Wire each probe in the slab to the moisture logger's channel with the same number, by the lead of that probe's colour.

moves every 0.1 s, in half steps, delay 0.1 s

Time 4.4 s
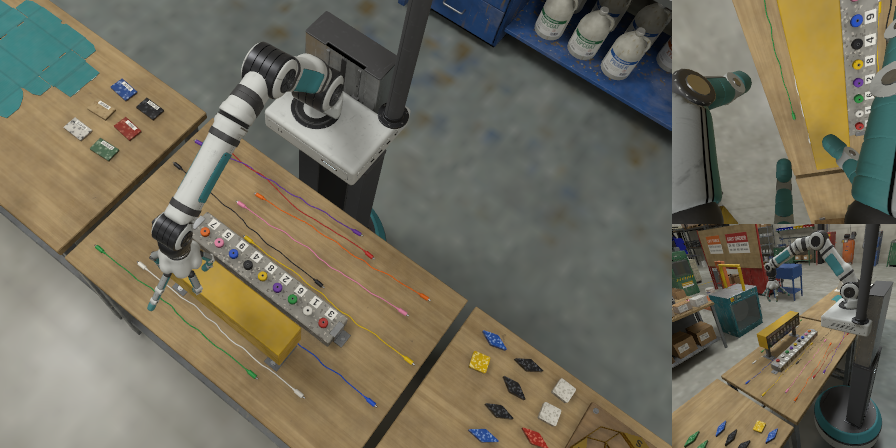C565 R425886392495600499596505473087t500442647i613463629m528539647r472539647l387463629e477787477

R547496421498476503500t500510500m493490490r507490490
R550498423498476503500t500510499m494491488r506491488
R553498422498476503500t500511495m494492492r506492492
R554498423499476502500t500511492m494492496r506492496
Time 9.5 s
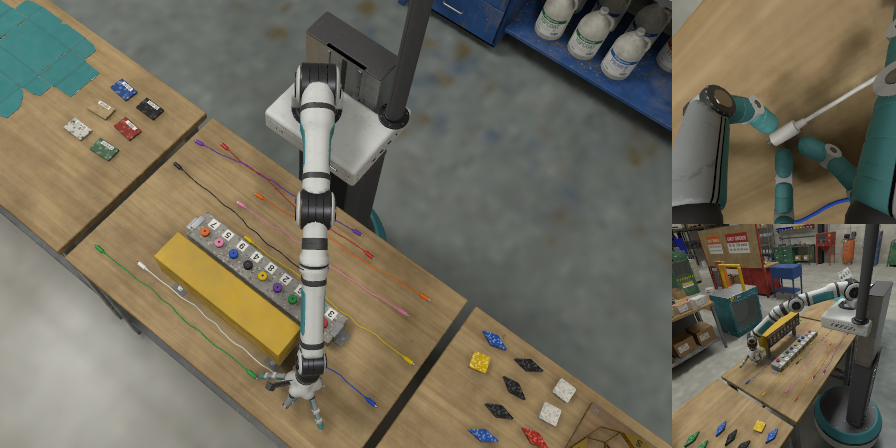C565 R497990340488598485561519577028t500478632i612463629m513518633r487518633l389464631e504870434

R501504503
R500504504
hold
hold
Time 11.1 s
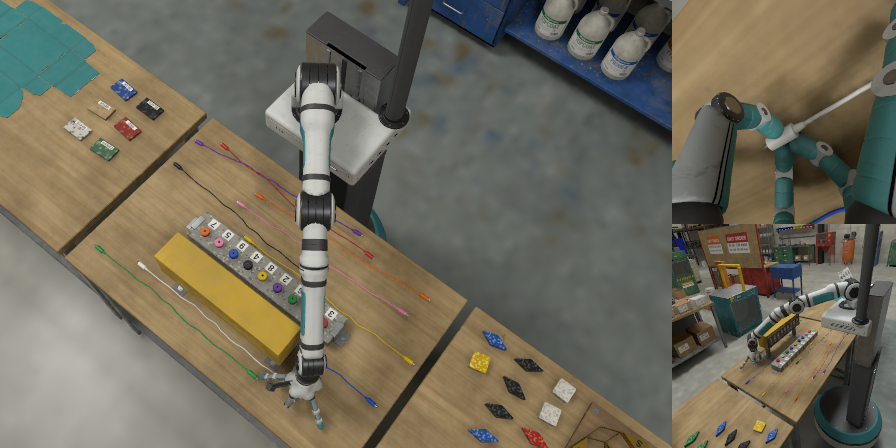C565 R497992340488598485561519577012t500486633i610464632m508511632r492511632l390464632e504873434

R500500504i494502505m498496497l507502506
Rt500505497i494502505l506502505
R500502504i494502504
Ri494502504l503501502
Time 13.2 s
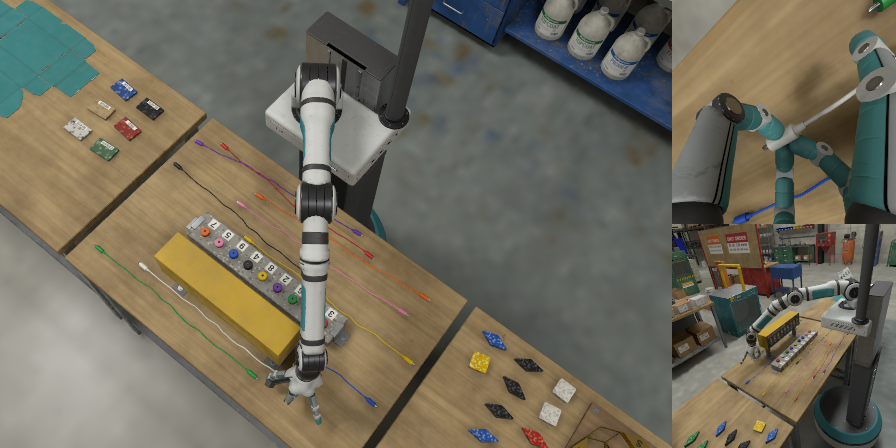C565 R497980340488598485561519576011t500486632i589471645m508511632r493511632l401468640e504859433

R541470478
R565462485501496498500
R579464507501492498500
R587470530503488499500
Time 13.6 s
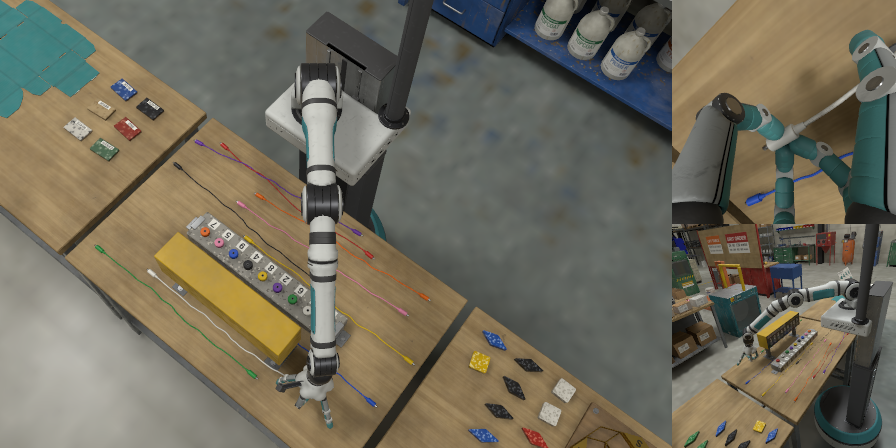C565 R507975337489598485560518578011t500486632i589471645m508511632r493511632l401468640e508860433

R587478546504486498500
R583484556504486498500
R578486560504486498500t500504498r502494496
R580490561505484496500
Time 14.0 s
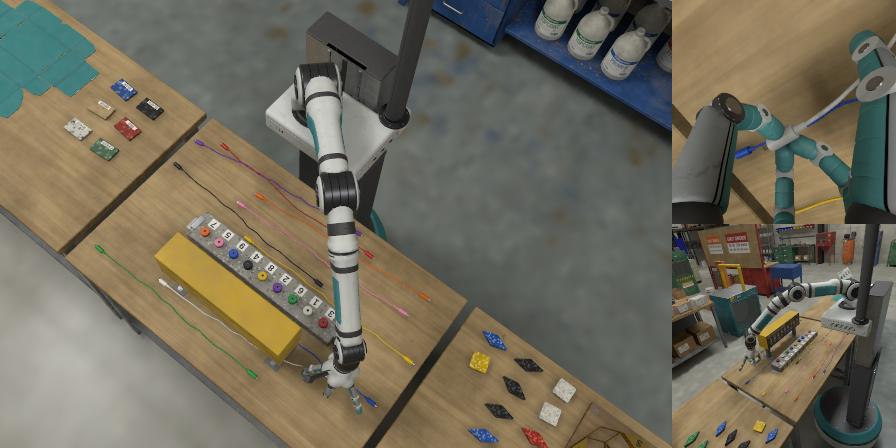C565 R525971346491599486552516584011t500486632i589471645m508511632r493511632l401468640e517848435

R581494559505484496500
R582502558504484498500
R582512553504486498500
R582526541504488498500
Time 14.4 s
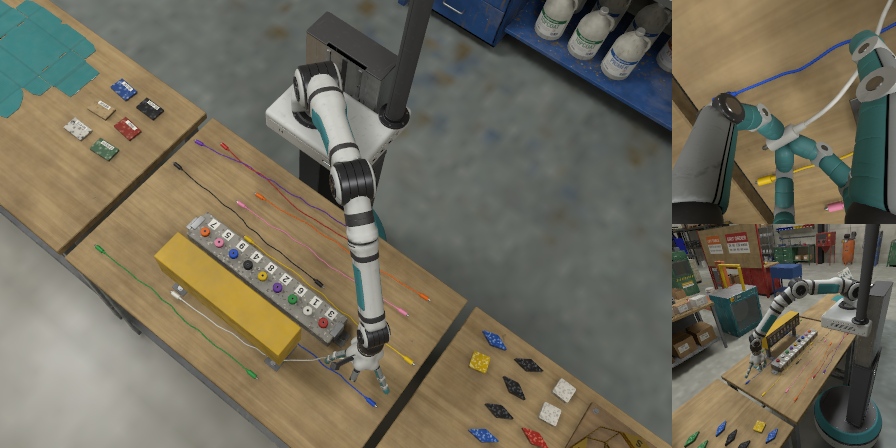C565 R543971358494599488542513590011t500486632i589471645m508511632r492511632l401468640e526839438

R579542528504488498500
R568558510504492498500
R558566497501496498500
R542558492
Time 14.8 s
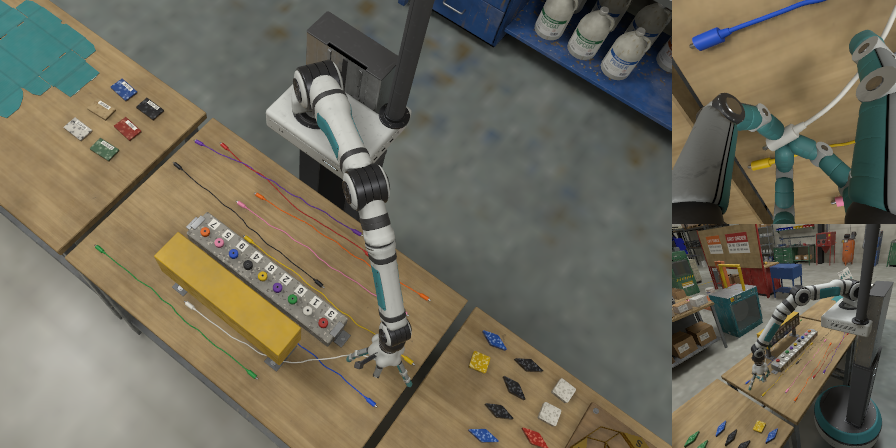C565 R559981362496600491536510593011t500486632i589471645m508511632r492511632l401468640e534847439

R529542494
R518526497
R510514499
R504504500
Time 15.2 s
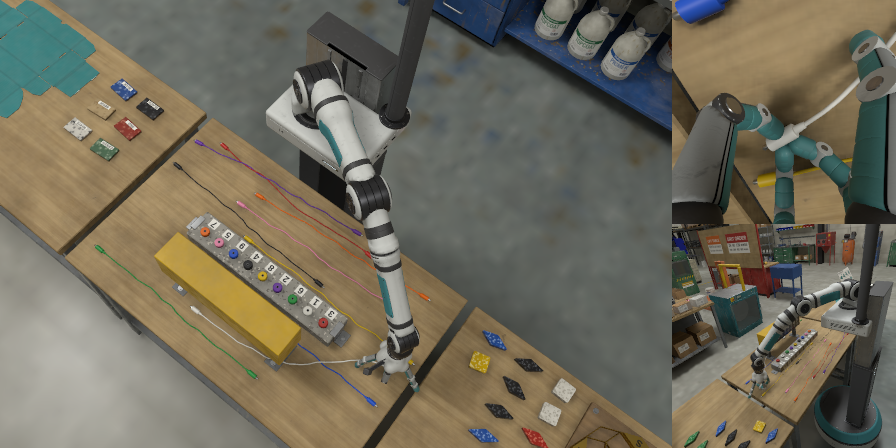C565 R565990360496599491536510593011t500486632i589471645m508511632r492511632l401468640e537861439

hold
hold
hold
Rt500502499m499497498r501497498
Rt500499500i499500500m500499500r500499500
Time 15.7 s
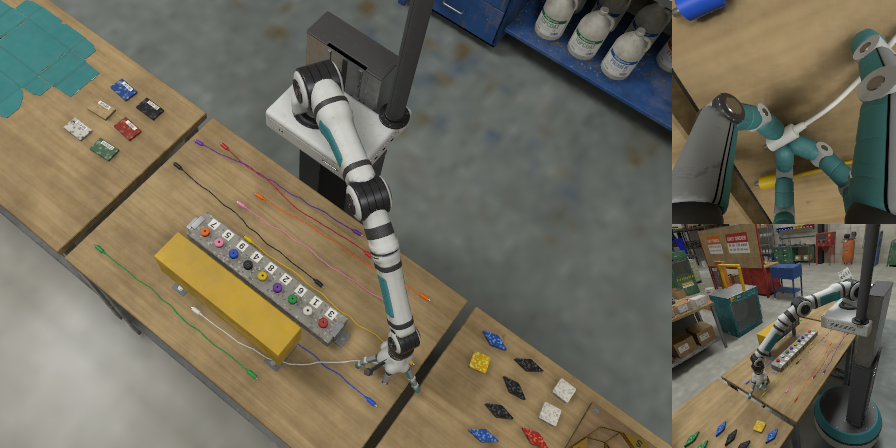C565 R565990360496599490536510593011t500486632i590471644m508511632r492511632l401468640e538863440

Ri499500500m500501500r500501500
Ri500500501m501501500r499501500
Rt500500499i500500501m501502500r499501500
Rt500499500r499501500
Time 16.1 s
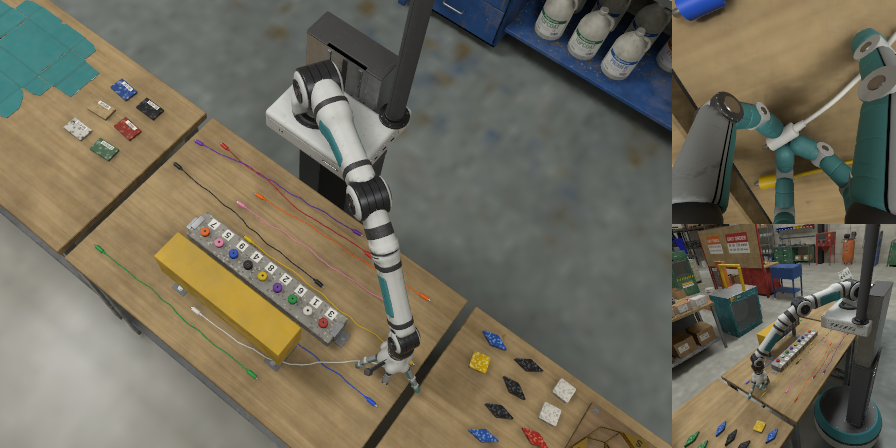C565 R565990360496599490536510593014t500485633i590470645m508512632r492512633l401468640e538863440

Rt500495500i501500499m503504500r497504500l499500499
Rt500492500i510497494m505506500r495507500l494498495
Rt500493500i516495489m505506500r495506500l491497493
Ri518494488l491497493
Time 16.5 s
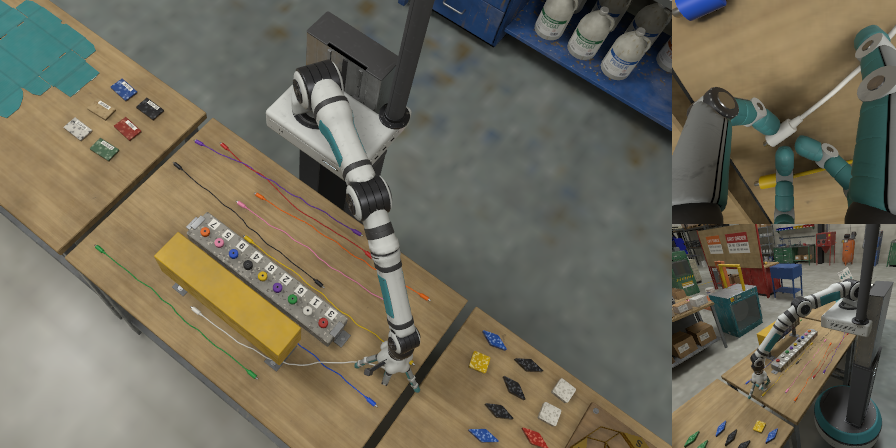C565 R565990360496599490536510593025t500479633i595469642m512517632r489517632l400468640e538863440

Rt500498500i514496490
Rr499501500l493497493
R499492502t500497500i503499497m502502500r498502500l494498494
R499484502t500494500m504505500r496505500
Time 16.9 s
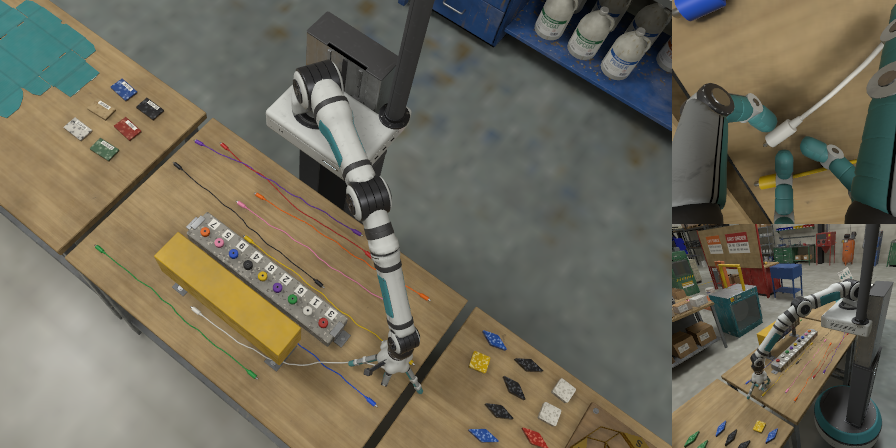C565 R565990360497599490536510593032t500476633i612464630m514519632r486519632l391465633e538863440

R501466503t500492501m505507501r495507501
R500444504i503499497
R500424504
R498412503r499501500
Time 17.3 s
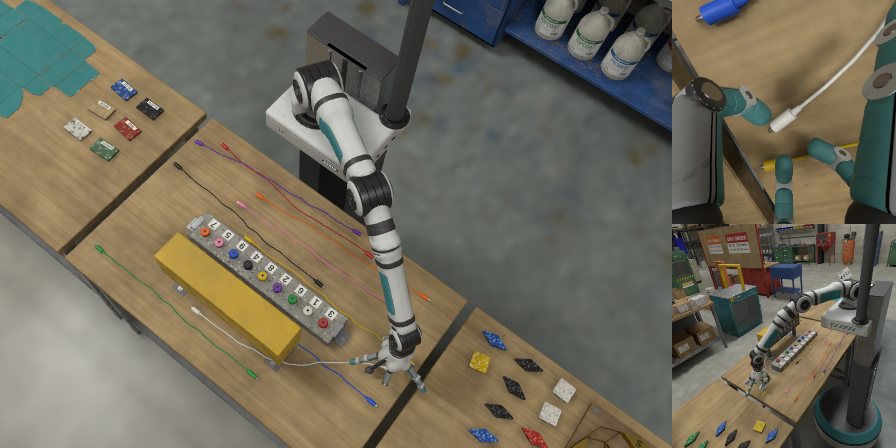C565 R565982360497599490536510593048t500468633i611464631m519526633r481526633l388464629e538856440

R499404502
R499404502
R498424503
R500462504
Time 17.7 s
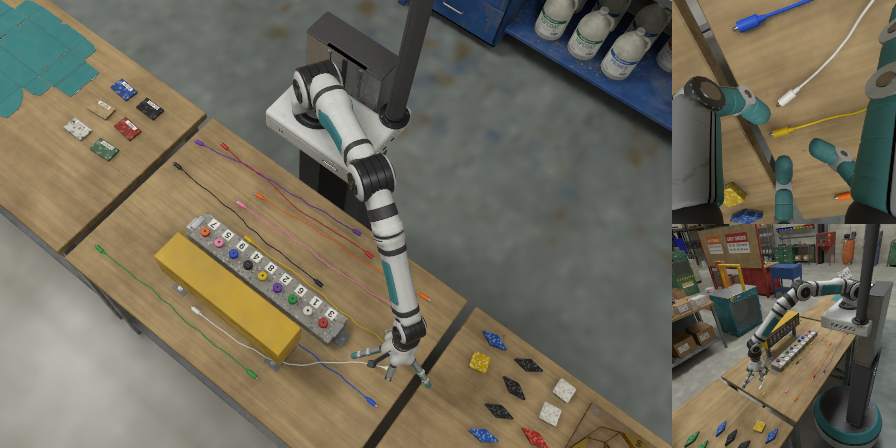C565 R565963360497599490536511593049t500467634i612464630m519526633r481526633l388464629e537839441

hold
hold
hold
hold
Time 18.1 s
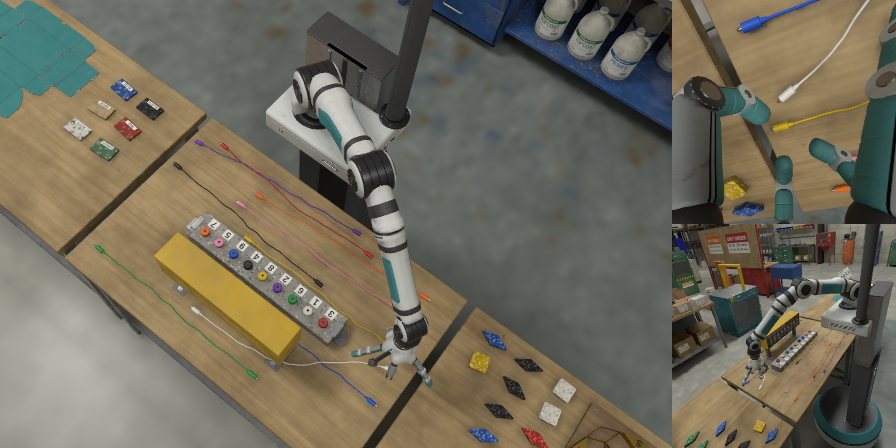C565 R565961360497599490536510593049t500467634i612464630m519526633r481526633l388464629e537836442

R491462511500506500500t500502499i501500499m499498499r501499499
R480426518499516497500t500505499m497496499r503496499
R457404537502532497500t500508499m495493499r505493499
R434408561505548499500t500499500m500499500r500499500
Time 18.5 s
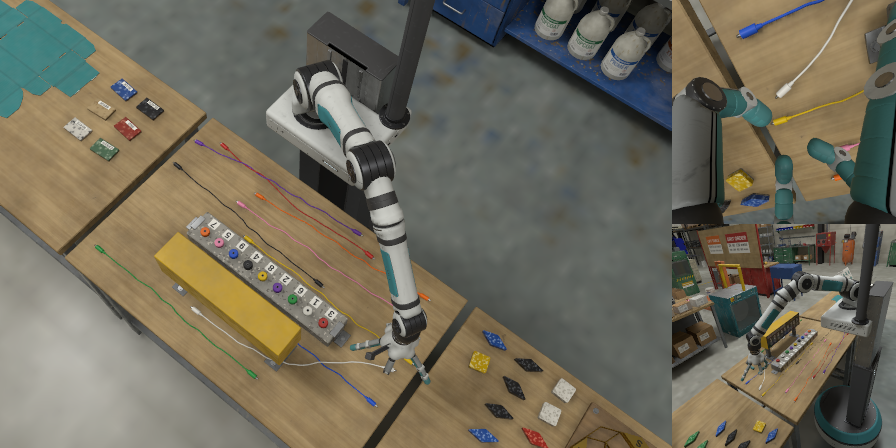C565 R562951362497599490544510589043t500471633i611464631m518524633r482524632l388464629e535829444

R423412573505560499500t500500499i501500499m499499499r501499499l501500502
R418422572506564497500t500505500i502499498m499498500r501499500l499500500
R417434570506566497500t500506500m497496500r503496500
R416444564507566500500
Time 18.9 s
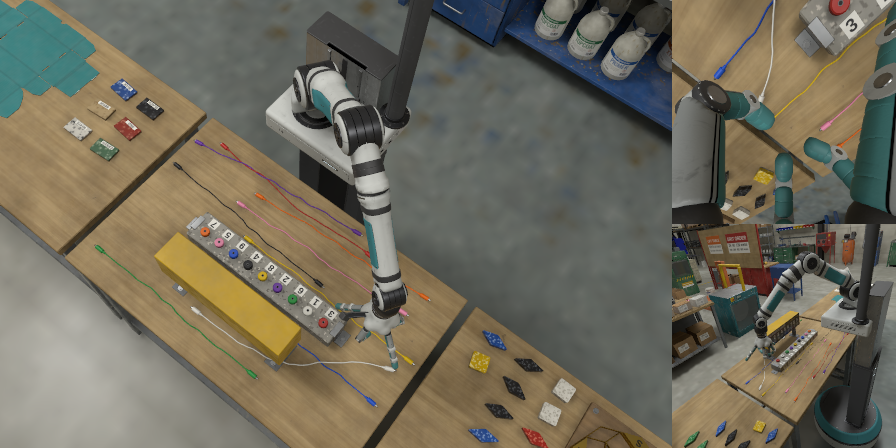C565 R546934377497600495577506563036t500475632i610464631m516521632r484522632l387463629e526807453

R417454558506566501500t500499500m499500500r500500501
R418464554504566500500t500502499i501500499m499499499r501499499l501500501
R417472551504564500500t500501500i501500499m499499500r501499500l500499500
R417478546504564500500t500500499
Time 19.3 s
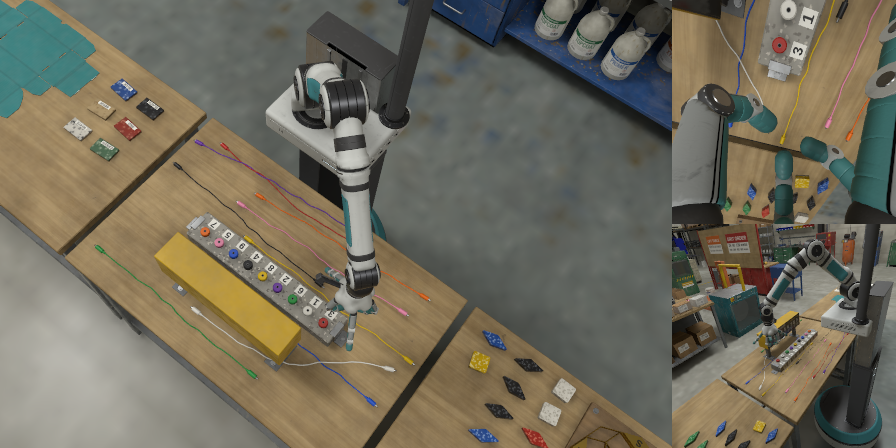C565 R529925389496600500598504520031t500477632i611464631m514519632r486519632l387464630e517794462

R419482543504564500500t500502499i500500499m498498499r502497499l501500501
R420484541503564502500t500500501i502499498m501500500r500500501l500500499
R423484541503564502500t500502500i502499498m499499499r501499499l500501500
R425486537502566501500t500500501i504499497m500500501r500500501l499500499
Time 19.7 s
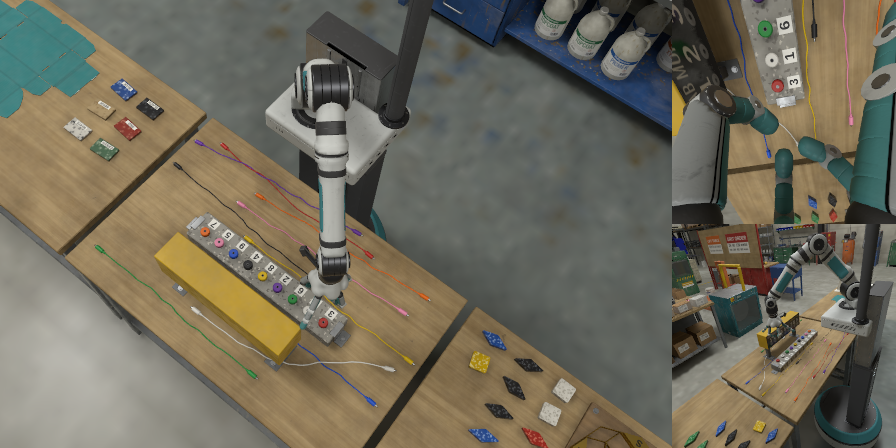C565 R512921397497600504596504473028t500478632i610464632m513518632r487518632l389464631e509788467

R425490537502566501500i503499497l496499496
R426492535503564502500l496499496
R429492535503564502500
R429492535501564503500l496499496
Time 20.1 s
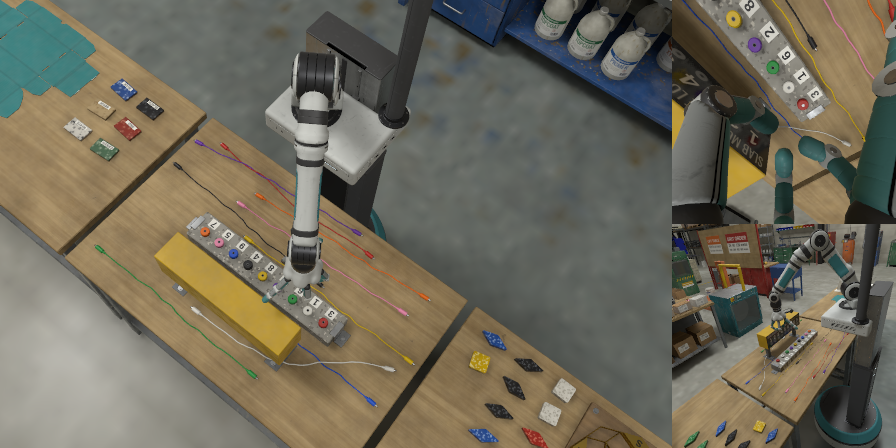C565 R496920405500600507572505431028t500478632i613463629m513518633r487518633l390464632e502785472

R429494535501564503500
R430494533501564503500
R431496531503564502500
R431496531503564502500
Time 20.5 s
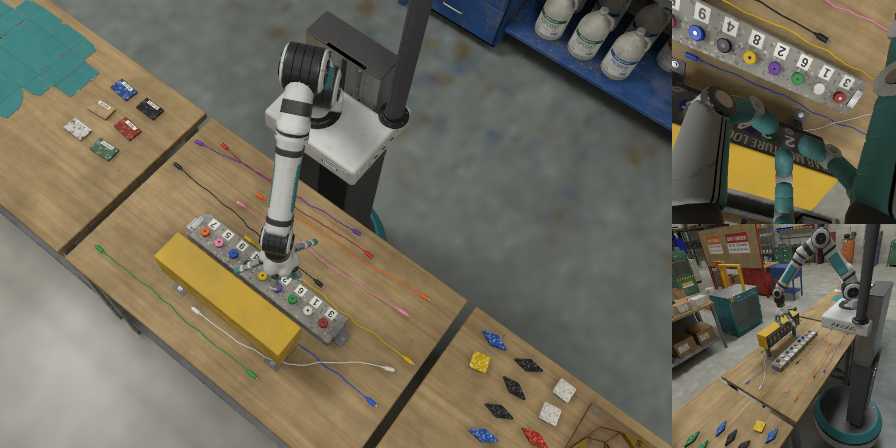C565 R481919411502600507532507406028t500478632i613463629m513518633r487518633l389464631e495783476

R431496531501564503500
R431496531501564503500
R431496531501564503500
R432498529502564504500
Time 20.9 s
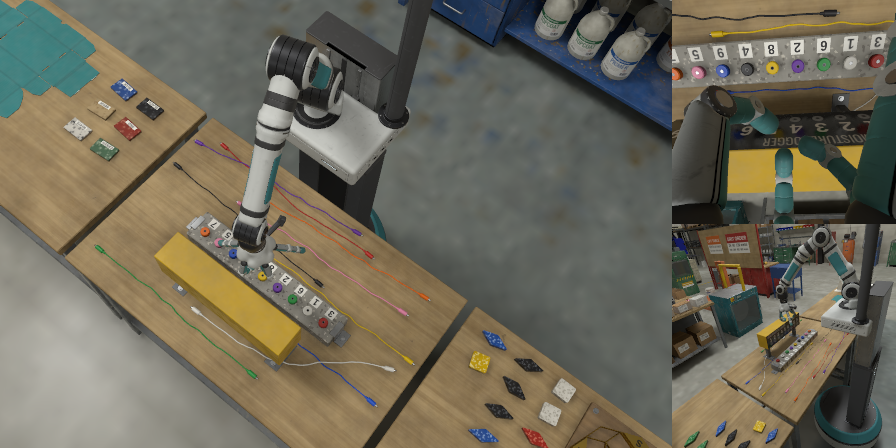C565 R466918417504600507485508401028t500478632i613463629m513518633r487518633l389464631e489782479

R432500529502564504500
R435500527501560503500
R458498520499538502500
hold
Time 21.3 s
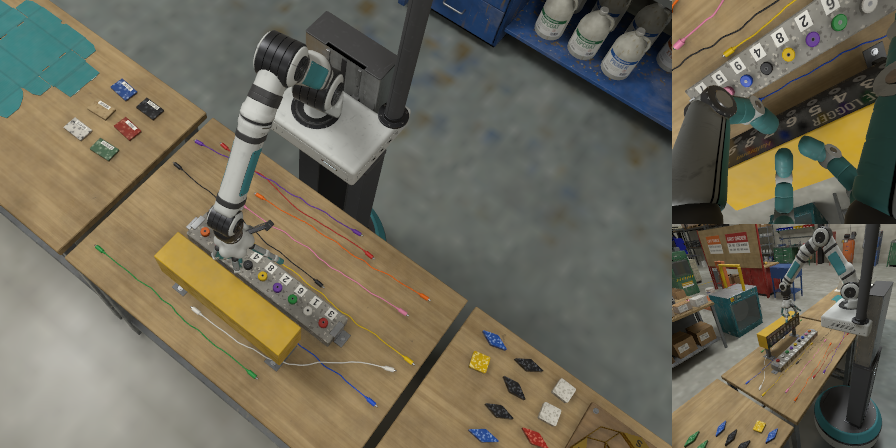C565 R452919423506600506444508418028t500478632i613463629m513518633r487518633l389464631e483782481

hold
hold
hold
hold
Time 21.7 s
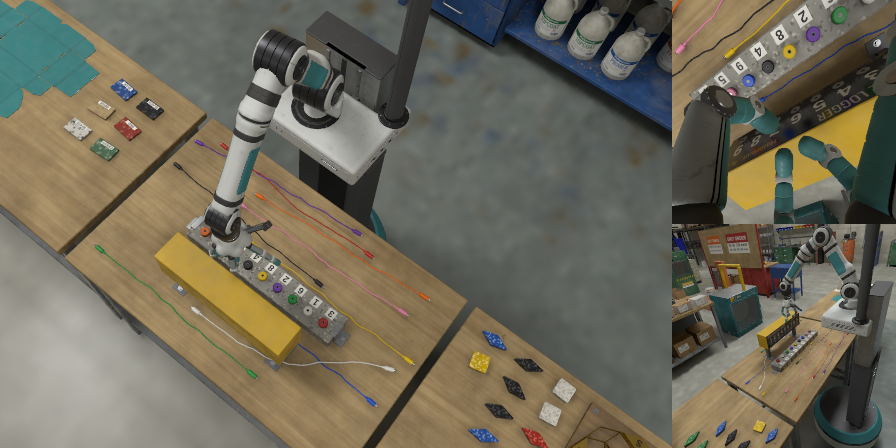C565 R452918423506600506442508419028t500478632i613463629m513518633r487518633l389464631e482782481

hold
R499500502
hold
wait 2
R470500515500528500500
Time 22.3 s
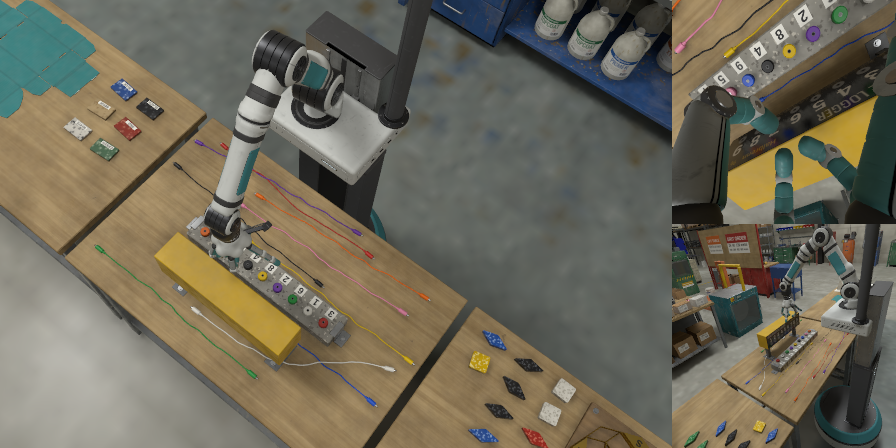C565 R452919423505600506442508419028t500478632i613463629m513518633r487518633l389464631e482782481

R443500527502554501500
R428502532502564501500
R429502530501564503500
R429504530501566503500
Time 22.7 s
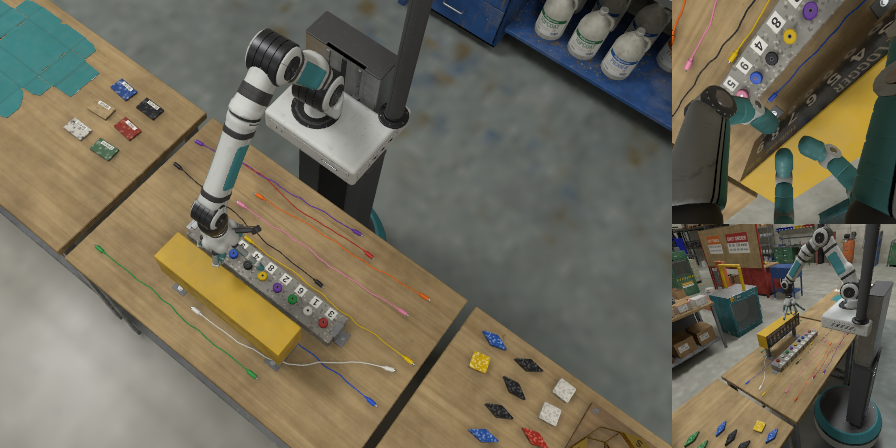C565 R442919426507600505420508440028t500478632i613463629m513518633r487518633l389464631e478783482

R429504530501566503500
R427506529501564503500
R427506529501564503500
R425508528500564500500
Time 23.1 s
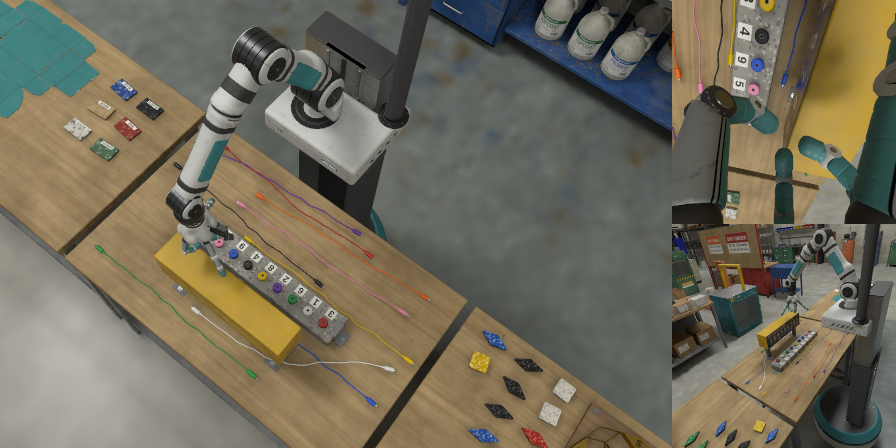C565 R427920432507600502401507485028t500478632i613463629m513518633r487518633l389464631e470785484

R425510528500564500500
R425512528501564503500
R424512527501564503500
R421514528499564502500
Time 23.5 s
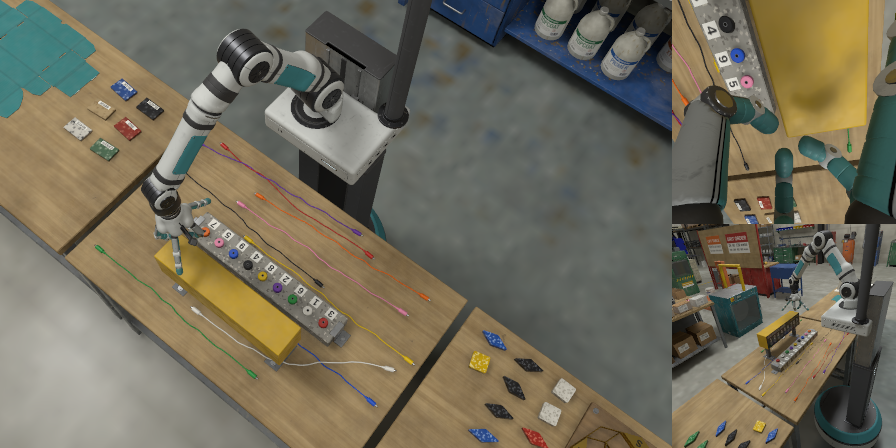C565 R411923438507600499406507532028t500478632i613463629m513518633r487518633l389464631e462789486

R421518528499564502500
R419522527499564502500
R418526526499564502500
R416530525499564502500
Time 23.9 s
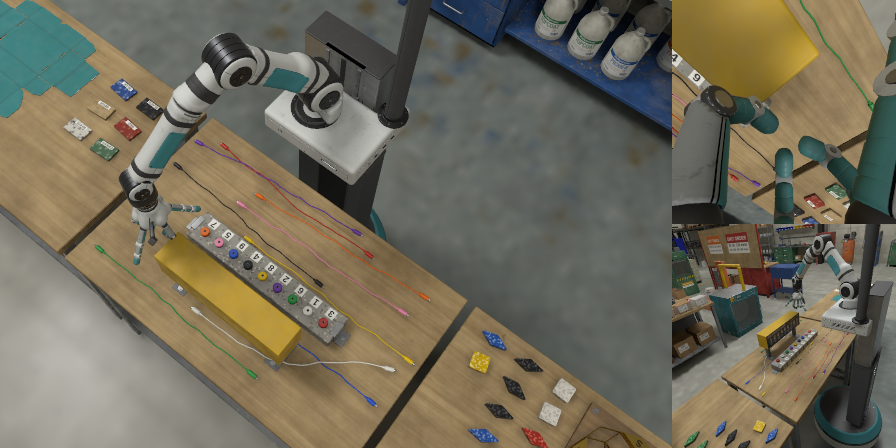C565 R394927443506600496431507572028t500478632i613463629m513518633r487518633l389464631e453795487

R414534524497564501500
R412542523496564502500
R412550520496564502500
R410560515497564501500
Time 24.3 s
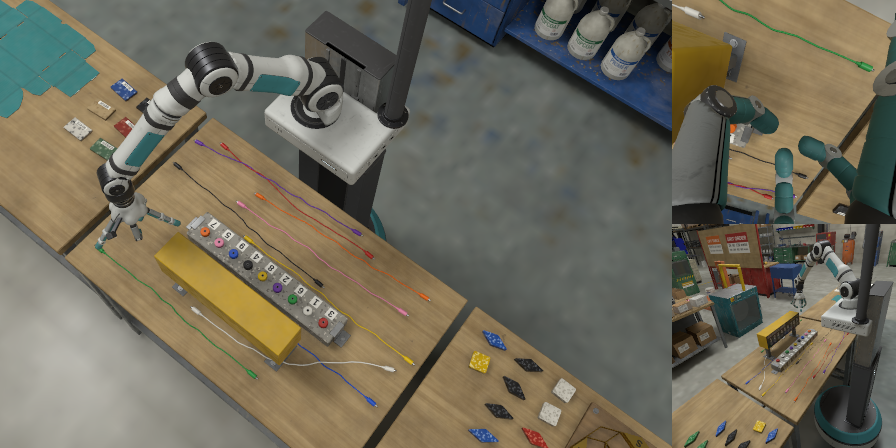C565 R375935448503600492472508596028t500478632i613463629m513518633r487518633l389464631e441805489

R410568512496564502500
R406578510494564503500
R405584507494564503500
R407594508491562504500
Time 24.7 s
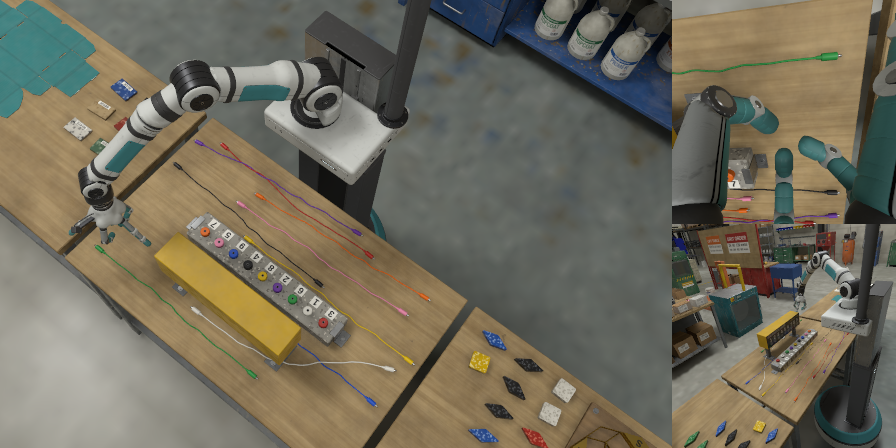C565 R355949450498599489519511598028t500478632i613463629m513518633r487518633l389464631e430823489

R414596508490556506500
R435588508491544507500
R461574503494528506500
R484552500497514505500
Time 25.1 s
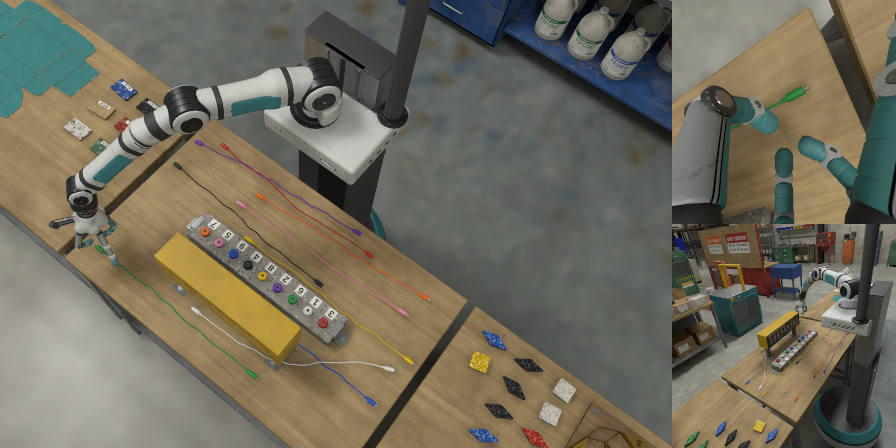C565 R337969452492599486556516581028t500478632i613463629m513518633r487518633l389464631e422850491

R496534500
R500520500
R503516499
hold
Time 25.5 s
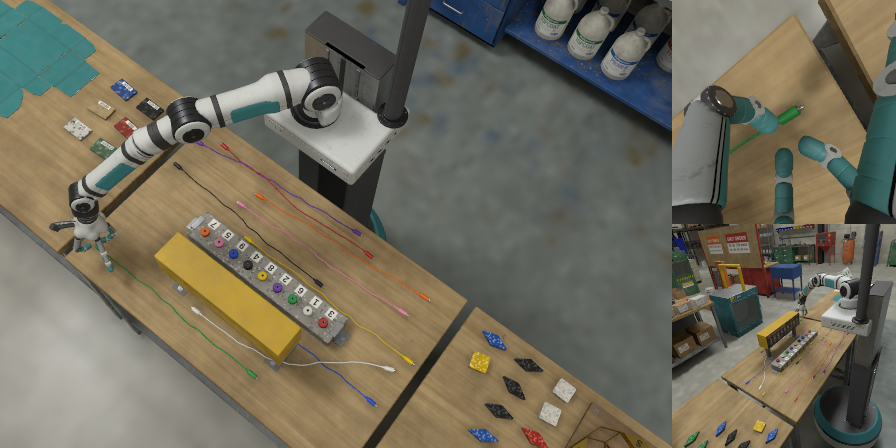C565 R334978452489598485560518578028t500478632i613463629m513518633r487518633l389464631e421861491

hold
R502496501
hold
hold
hold
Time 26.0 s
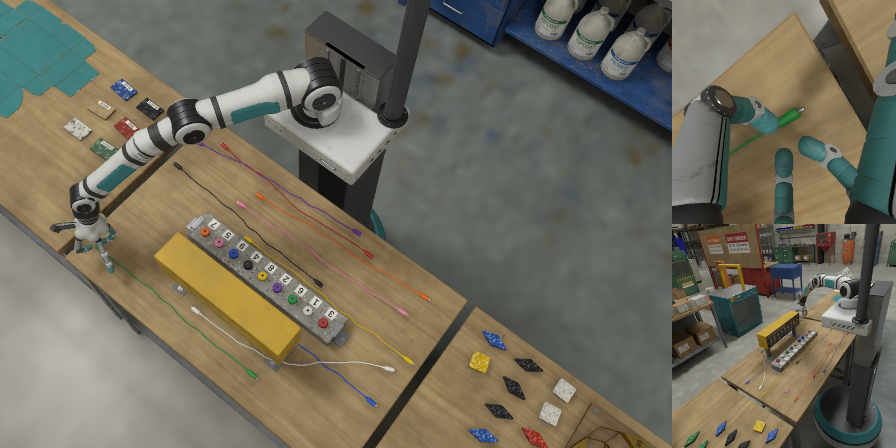C565 R334979452489598485560519578028t500478632i613463629m513518633r487518633l389464631e421862491

R504496500
R505496499
hold
hold
hold
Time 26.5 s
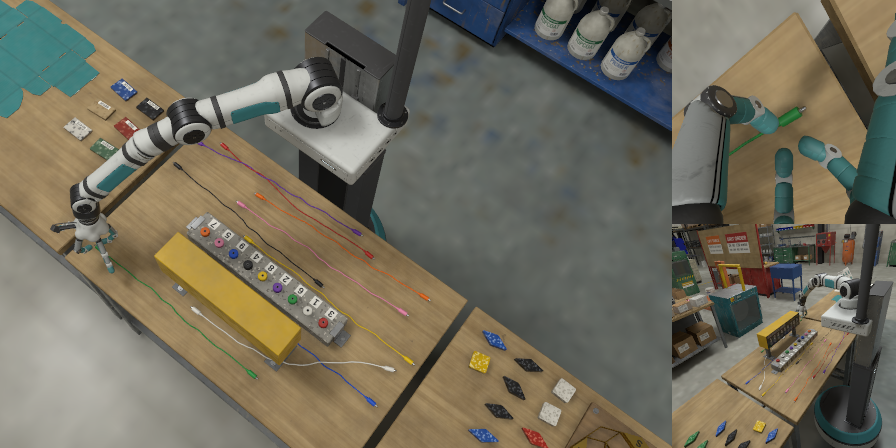C565 R335979451489598485560519578028t500478632i613463629m513518633r487518633l389464631e421861491

R503516502
R502534504
R502542504499498502500
R501538503
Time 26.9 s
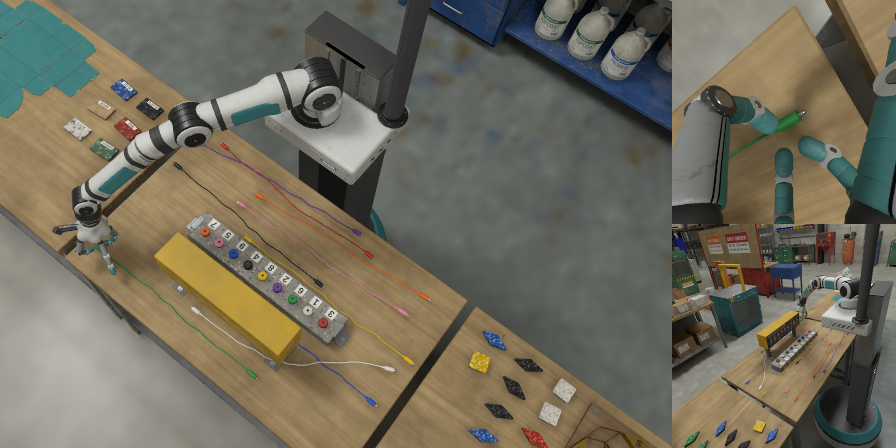C565 R335984452489598485560518578028t500478632i613463629m513518633r487518633l389464631e422865491

R502530504
R503522502
R502512501
R502508501500498500500
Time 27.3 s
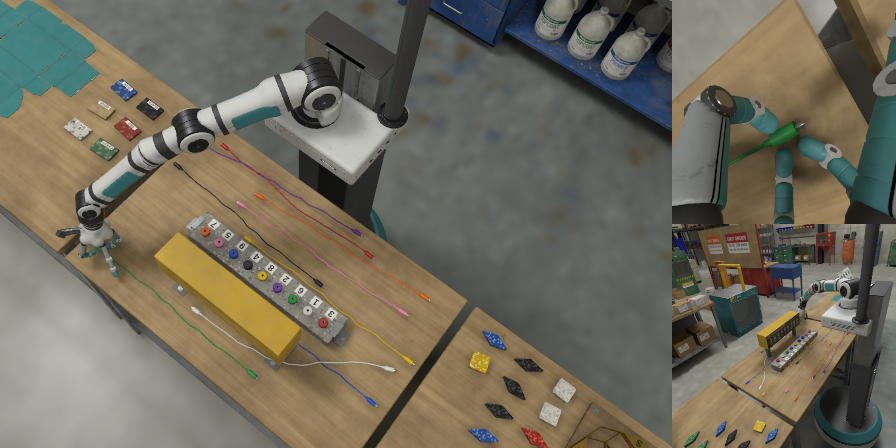C565 R335991452488598485559519578028t500478632i613463629m513518633r487518633l389464631e422873492

R502504501
R503506502500500500500
hold
hold
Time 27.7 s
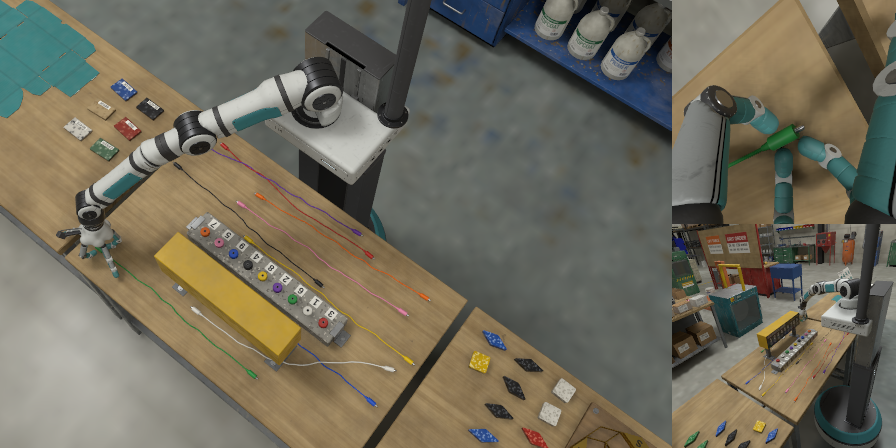C565 R334992452489598485559519579027t500478632i613463629m513517632r487517632l389464631e423876492

hold
Rt500502500m500499501r501500501l498499498
Rt500505500m498497500r503497500
Rm498497501
Rt500505500m497497501r503497501
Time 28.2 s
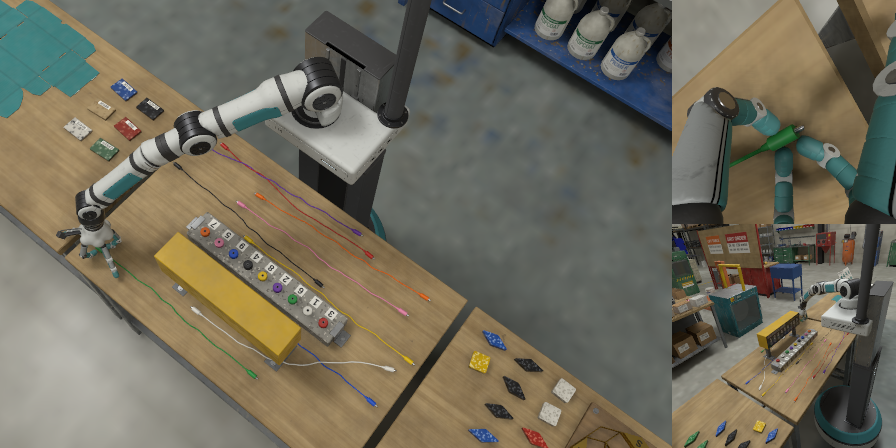C565 R334992452489598485559519579022t500481633i613463629m511515632r489515632l388464630e423877492

Rt500505500m498497501r502497501
R504502500t500505500m498497501r502497501
Rt500501500m497497501r502496501
Rt500501498i499500501m500500499r500500499l499500499
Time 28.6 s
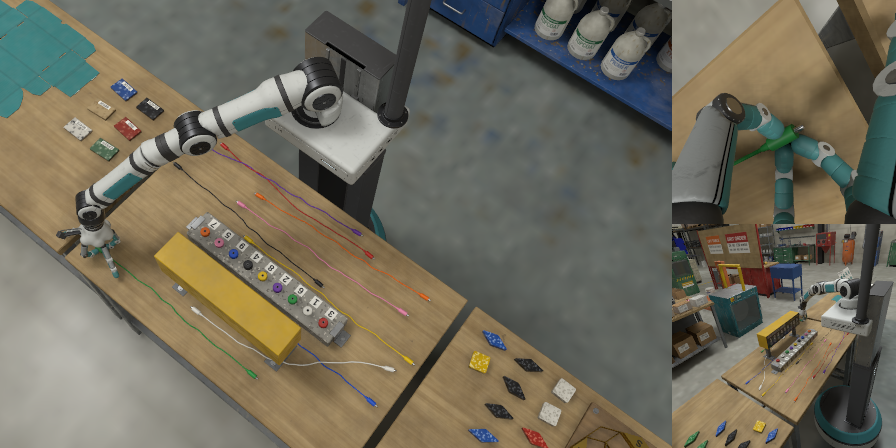C565 R334992452489598485559519579013t500486633i613463629m509512633r491512633l388464630e423877492

Rt500503497i496501503m499498498r501498498l501500501
Rt500506496i494502505m498498497r502497497l505501504
Rt500506496i494502505l507502506
Ri494502505m498497498l507502505
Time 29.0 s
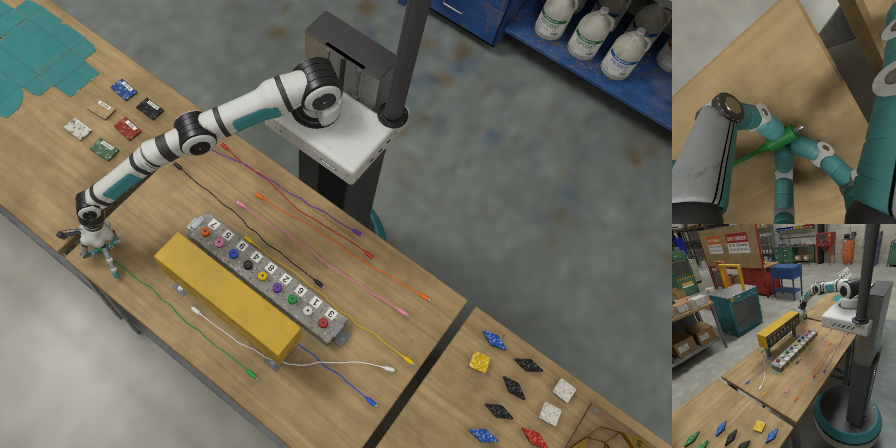C565 R334992452489598485559519579012t500486632i609465633m508512632r492512632l391465633e423877492

Ri494502505l506502505
R503504502i494502505l506502505
Ri494502504l506502504
Rt500504498i494502504m499496498l503501502
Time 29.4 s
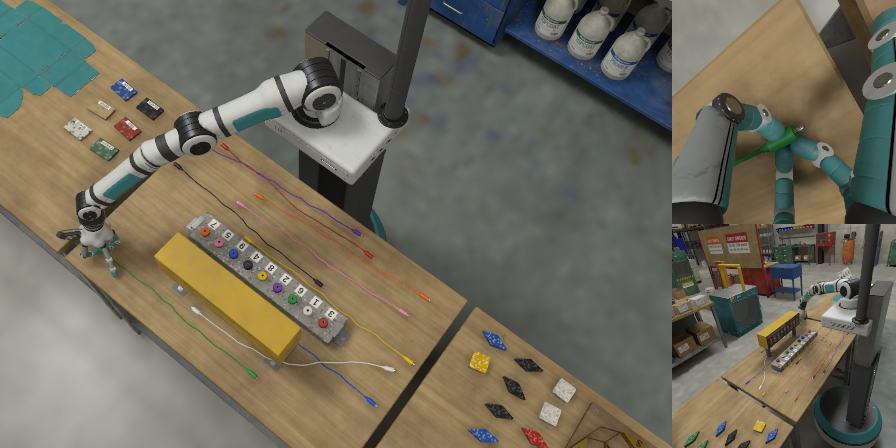C565 R334992452489598485559519579012t500487632i602467638m508512632r492512632l398467639e423877492

R504506500i494502504l502501501
Ri494502504l503501502
R504504500
R503498502i497501502r501496498l504501502
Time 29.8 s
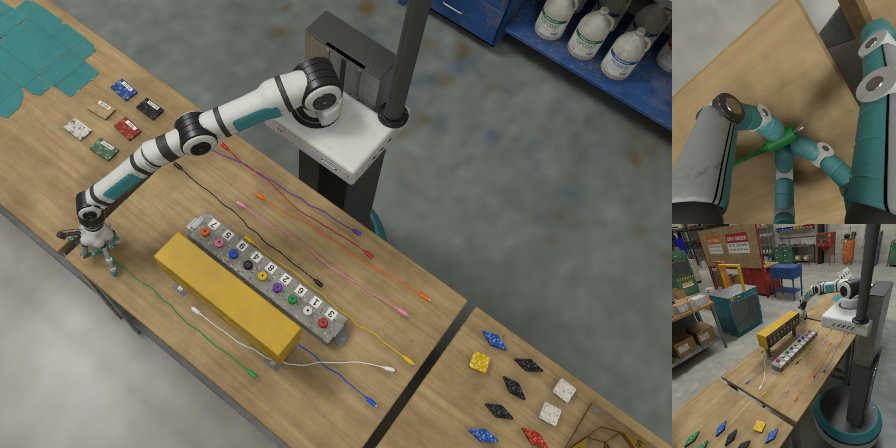C565 R334992452489598485559519579012t500486632i596469642m508512631r492512632l402468641e423877492

R503490502
R503482502
R502476501l504502502
R502472501
